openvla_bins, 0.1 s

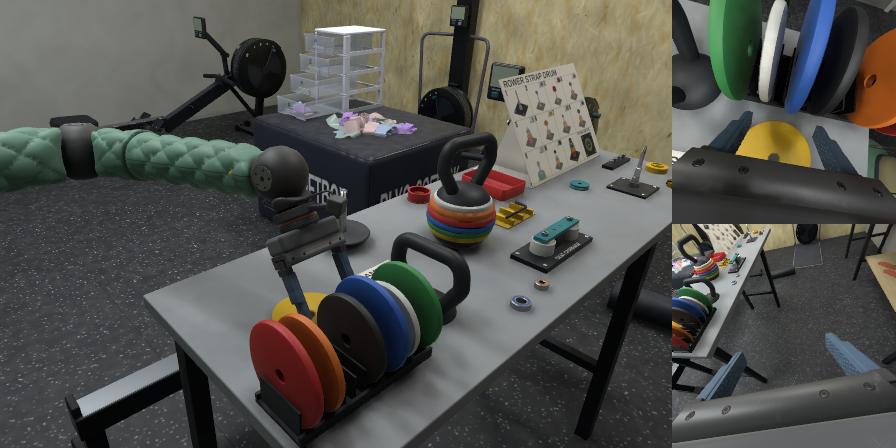R 189 262 174, 46 19 87, 82 28 -50, 110. L -12 118 778, 36 93 1, -75 29 -60, 84. Camera 525, 1 -89 -45

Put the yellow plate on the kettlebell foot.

128 128 128 128 128 128 255 131 138 129 128 128 128 196
